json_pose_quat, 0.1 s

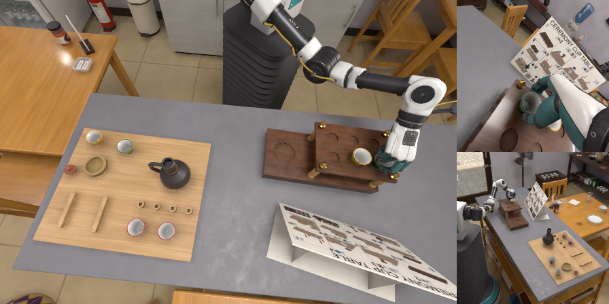R 682 -259 181, 0 0 -100, 64 -77 0, 43, tips 15 17 124, 24 76 125, 6 75 125, -10 43 56, -22 42 51. Base. Camera 500 -799 791, -27 30 -91, 70 71 3
{"arm": {"position": [0.682, -0.259, 0.181], "rotation": [0.000, 0.941, 0.338, -0.002], "gripper": 0.043, "thumb": [0.015, 0.017, 0.124], "index": [0.024, 0.076, 0.125], "middle": [0.006, 0.075, 0.125], "ring": [-0.010, 0.043, 0.056], "little": [-0.022, 0.042, 0.051]}, "base": [0.000, 0.000, 0.000]}

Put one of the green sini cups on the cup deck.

{"arm": {"position": [0.682, -0.259, 0.178], "gripper": 0.029, "thumb": [0.016, 0.031, 0.122], "index": [0.023, 0.069, 0.124], "middle": [0.006, 0.068, 0.123], "little": [-0.021, 0.041, 0.052]}, "base": [0.000, 0.000, 0.001]}
